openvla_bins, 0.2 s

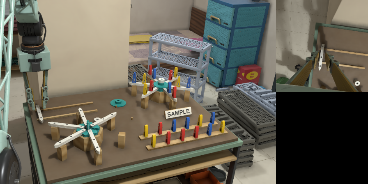R -424 47 1416, -5 89 45, 92 -13 36, 29. Base. Camera 1538, 5 -89 -45

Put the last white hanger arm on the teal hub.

127 137 132 128 128 128 43 128 128 128
